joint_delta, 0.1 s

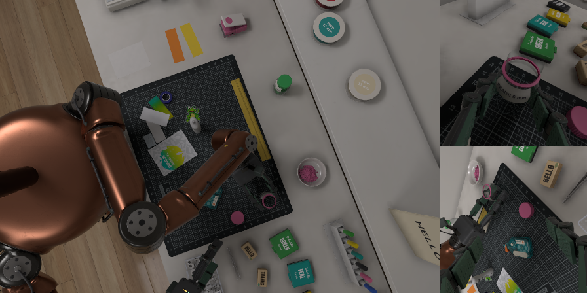R joints 78 55 -30 103 -84 77 -125, 614 -13 178, 20 68 -71, 19 -73 -65, 99. L joints 138 -10 139 120 -42 -85 64, 706 198 36, 75 -39 -53, -47 -88 0, 51. Torso joints 162. Camera 536 203 1067, -5 9 -100, 91 42 0

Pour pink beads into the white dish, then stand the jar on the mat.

L500500500499500501500529
